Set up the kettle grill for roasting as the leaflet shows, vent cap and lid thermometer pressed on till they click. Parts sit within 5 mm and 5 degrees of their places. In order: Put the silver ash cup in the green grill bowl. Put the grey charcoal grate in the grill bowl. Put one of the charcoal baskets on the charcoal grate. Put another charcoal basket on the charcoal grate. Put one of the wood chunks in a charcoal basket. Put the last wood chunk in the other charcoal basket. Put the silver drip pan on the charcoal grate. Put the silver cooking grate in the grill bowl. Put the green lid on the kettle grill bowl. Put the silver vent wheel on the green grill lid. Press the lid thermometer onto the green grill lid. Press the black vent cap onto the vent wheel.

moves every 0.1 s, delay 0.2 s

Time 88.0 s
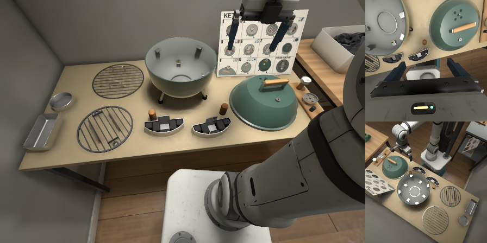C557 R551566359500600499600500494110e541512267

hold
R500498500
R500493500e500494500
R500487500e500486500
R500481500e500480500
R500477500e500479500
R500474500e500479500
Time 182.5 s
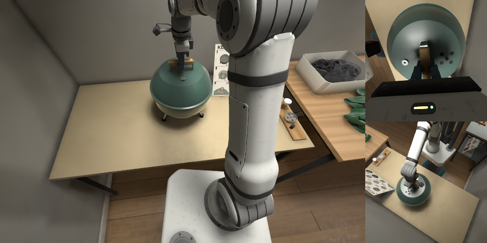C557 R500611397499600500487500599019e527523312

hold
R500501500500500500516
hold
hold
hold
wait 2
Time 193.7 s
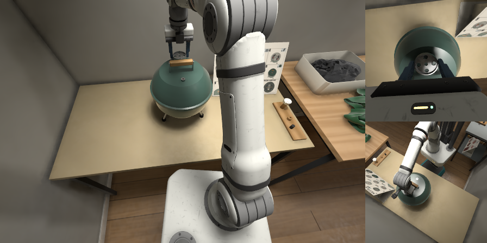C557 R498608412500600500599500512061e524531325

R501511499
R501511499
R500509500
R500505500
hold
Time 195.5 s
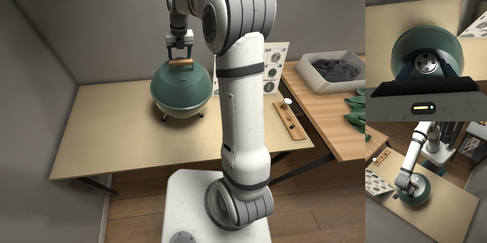C557 R498613411500600500599500513072e524532325

R527462498
R540474497
R550487496
R553497495
R553505495
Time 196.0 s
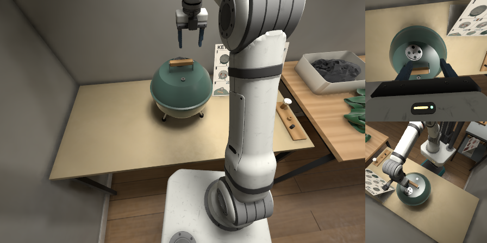C557 R512594411500600500599500513072e530527320

R552511496
R552517496
R551520496500501499500
R549522495
R548523495
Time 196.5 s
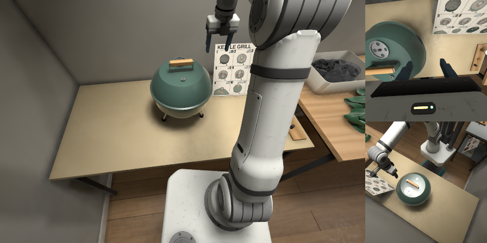C557 R541600408500600500599500513072e540525317

R548524496
R548525496
R548525496
R548525496
R548525496
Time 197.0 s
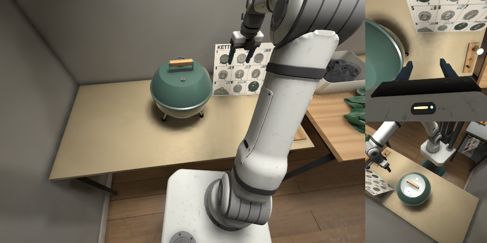C557 R567613406500600500599500512072e550526318

R548525495
R548525495
R548524496
R548525496
R548525496
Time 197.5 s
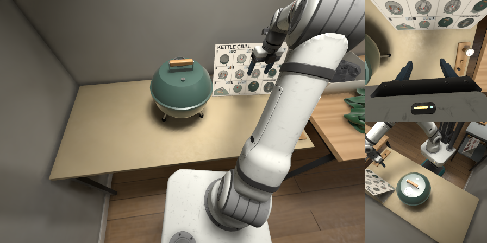C557 R594627404500600500599500512072e562531323

R548525496
R548524496
R548525495500501499500
R548525495
R547525496
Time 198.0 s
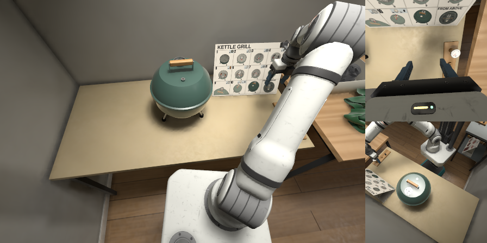C557 R620641402500600500599500512072e576540329

R547526496500500500500
R545528496
R540529496
R528525497
R515519499
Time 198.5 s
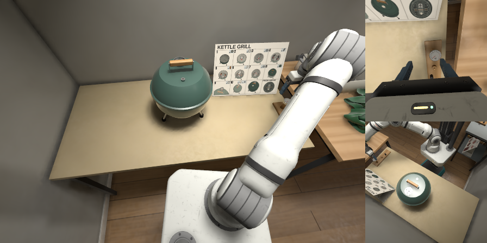C557 R645655400500600500599500511072e592555333

R506510500
hold
hold
hold
hold
hold
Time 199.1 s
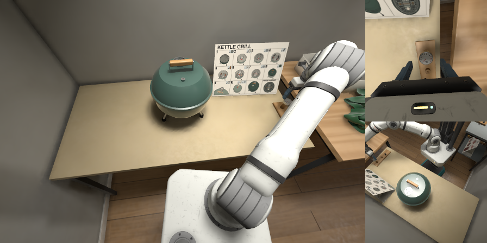C557 R652662399500600500599500511072e598563335

R499500500
hold
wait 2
R500507500500500500486
R500514501499500500500
R501520501
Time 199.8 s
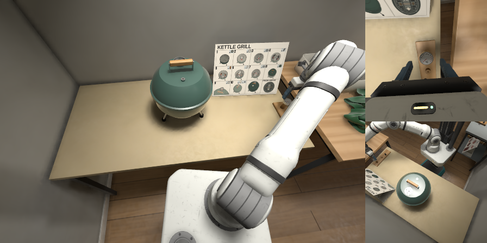C557 R651662399500600500599500511072e598563335

R501520501
R500517500
R500512500
R500507499
hold
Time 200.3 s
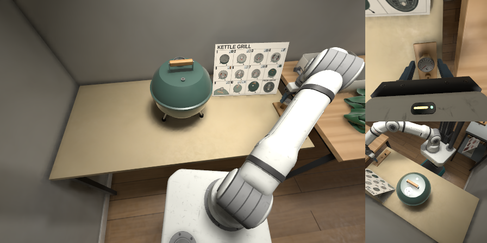C557 R651672400500600499599500511058e599568337

R500500500
hold
R500500500500500500475
R500499500
hold
hold
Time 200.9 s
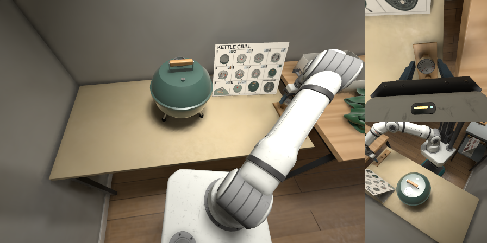C557 R651674399500600499599500511053e600569337

hold
hold
R500498500
R500491500
R499480500
R496466499
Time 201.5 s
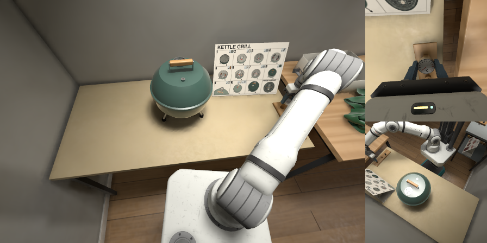C557 R651673400500600499599500511042e600569337

R492456498
R482452497
R473454497
R463459496
R457466495
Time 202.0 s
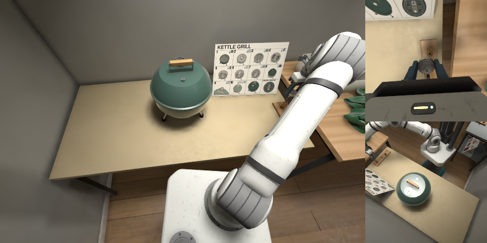C557 R646652399500600500599500511042e594557333

R453472494
R450475494
R450476494
R450476494
R450477494
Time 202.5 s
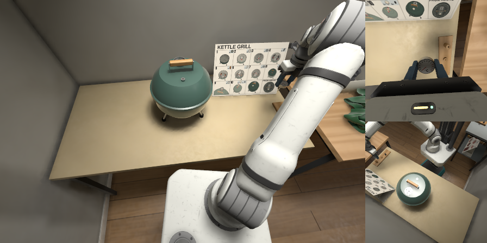C557 R621635396501600500599499511042e578539325

R449477494500499501500
R449476494
R450476494
R450476495
R450477495
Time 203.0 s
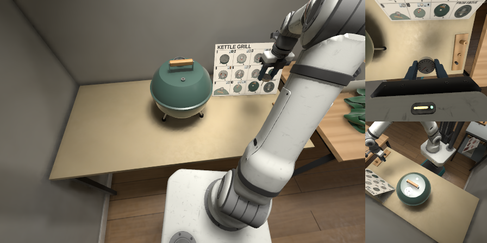C557 R594623393500600500599500512042e562526316

R450477494
R450476494
R450476495
R449477495501500501500
R449477494
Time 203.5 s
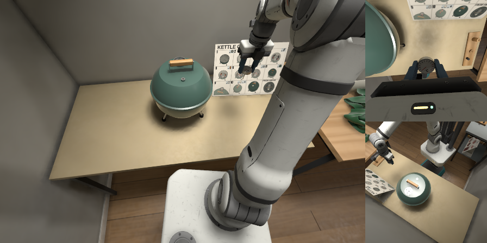C557 R566610389500600500599500512042e550519305

R449477494
R449478495
R448480495
R447483494
R447486494
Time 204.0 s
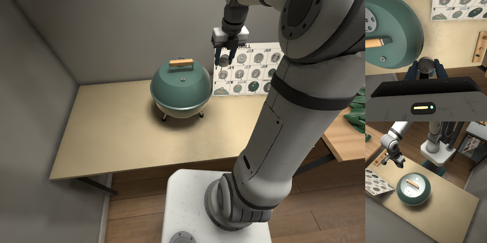C557 R539598386500600501599500512042e541516296

R446490494
R446495494
R453505495
R464515497
R479520499
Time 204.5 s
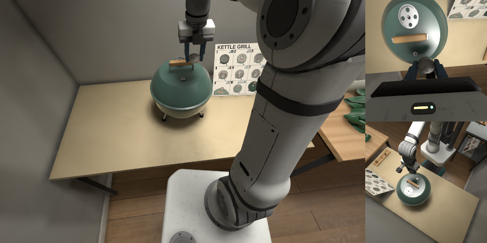C557 R510592382501600500599499512042e535516294

R491520499
R498513499
hold
hold
hold
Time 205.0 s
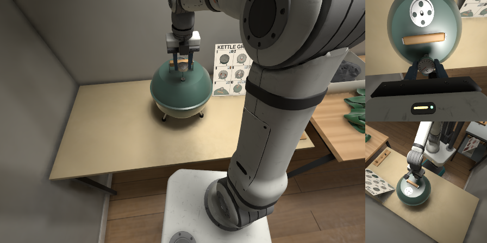C557 R502601382500600500599500512042e531517297

R501503500500499500500
R501507500499498500500
R501509500
R500510500
R500511499
R500513500
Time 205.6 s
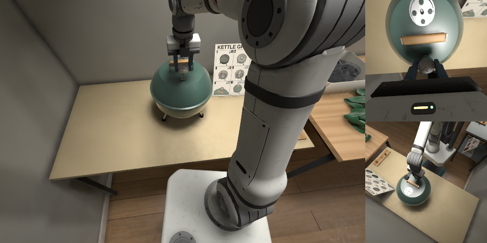C557 R502603382500600499599500514042e531517298

R500514500
R500515500
R500517500
R500518500
R500519500
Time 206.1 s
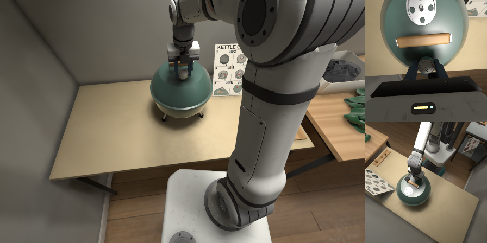C557 R502610382500600500599500514042e530518300

R500516500
R500511499
hold
R500506499
R500502499
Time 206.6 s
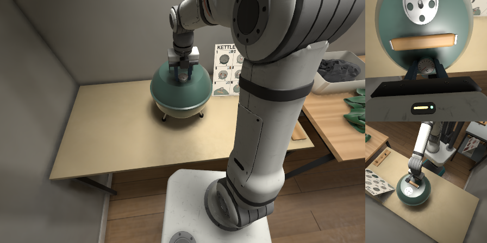C557 R502615382500600500599500514042e530518302

R500499500
R500498500
R500497499
hold
hold
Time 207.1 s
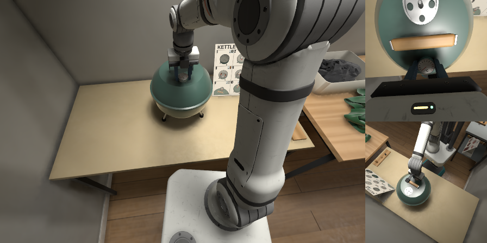C557 R502614382500600499599500514042e530518301

hold
R500498500500500500512
hold
hold
hold
hold
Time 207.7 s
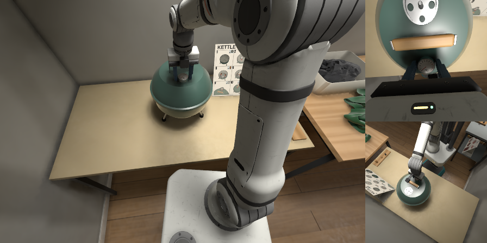C557 R502614382500600500599500514054e530518301

hold
R501488500
R502475500
R508463499
R516460497
R529469496
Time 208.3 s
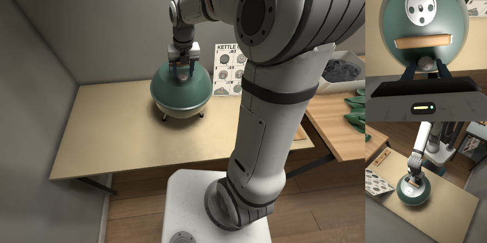C557 R502609382500600499599500514054e531518299

R541484495
R548499494500499499500
R551510494
R551515494
R551518494
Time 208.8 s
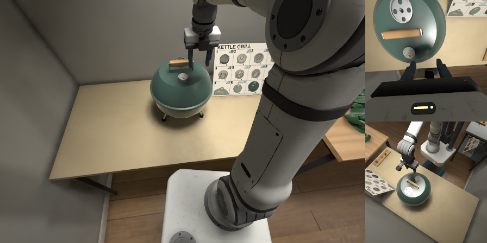C557 R519596379500600500599500514054e537515291

R550520494
R550521493500499500500
R549522494
R549523494500499499500
R548525494
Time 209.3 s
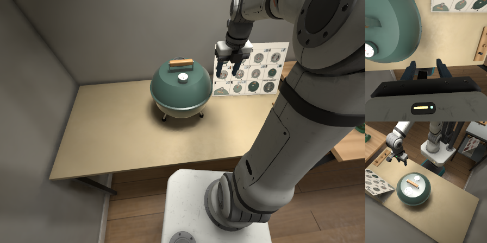C557 R547606376499600500599501515054e543514290

R547527495
R547528495
R547528495500499499500
R546528494
R546528494
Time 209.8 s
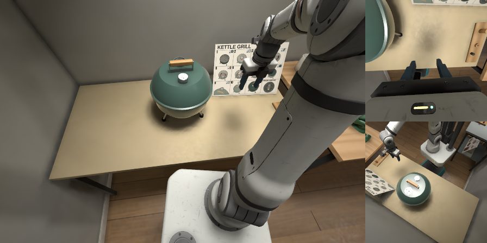C557 R573620373499600500599501516054e550516296

R546528494
R546528495500499499500
R547528495
R547528495
R546528495
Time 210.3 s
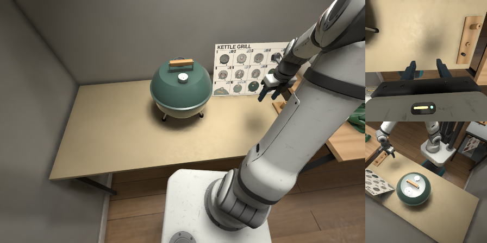C557 R598635370500600500598500518054e562521305

R546528495500499500500
R546528495
R547528495
R546528494
R545528494500499499500
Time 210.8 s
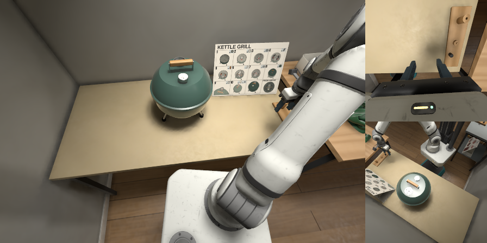C557 R624650367499600500598501519054e579531313

R543530495
R539531496
R527527497
R514520498
R505510500
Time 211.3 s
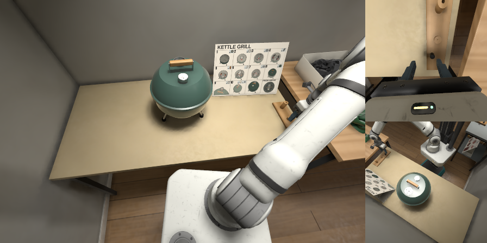C557 R647666364499600500598501520054e597545318

hold
R500500500
hold
R500501500500500500478
R499507500
R499514499
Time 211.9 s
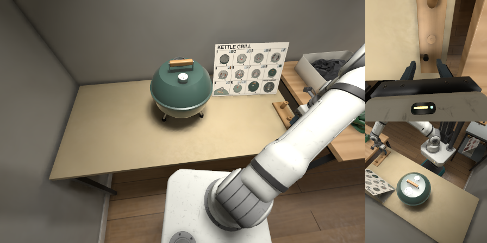C557 R651672364500600500598500520054e601550319

R500519499
R500520499
R500518500
R500513500
R499507500
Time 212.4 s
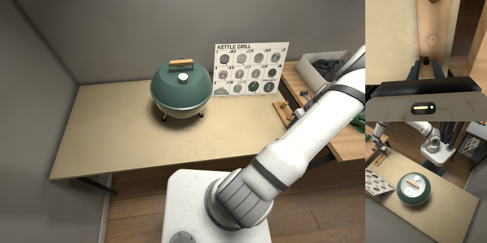C557 R651680364500600500598500520032e603554321

hold
hold
hold
R501499500501500500476
hold
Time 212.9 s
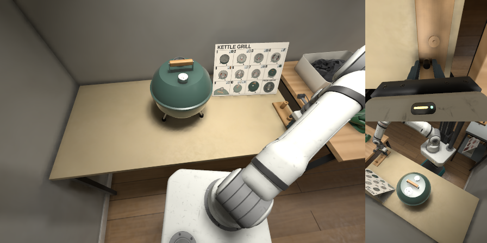C557 R651683364500600500598500520032e604556322

R500500500
hold
hold
hold
R500499500
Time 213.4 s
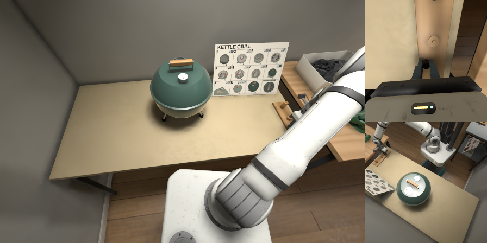C557 R651683364500600501598500520016e604556322

R500492500
R498482500
R491470502
R483462505
R472461509
R463465511
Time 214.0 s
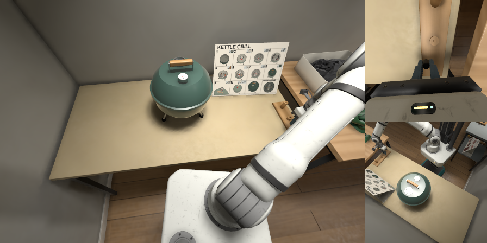C557 R648674364500600501598500520016e601551320

R458469514499501500500
R456472514
R455474514
R455474514
R455474514501501501500
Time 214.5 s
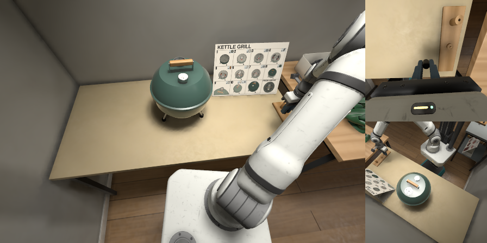C557 R627656371501600500598499519016e585537318

R455474514
R455474515
R455474515
R455474514
R455474514500501501500
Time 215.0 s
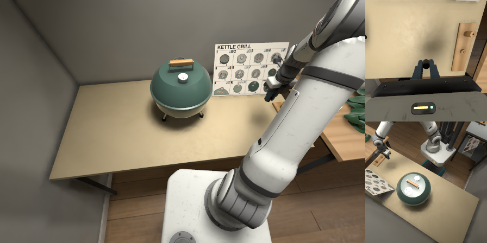C557 R603642379500600501598499518016e568527314

R455474515
R455474515500501500500
R455474514
R455474514
R456474515
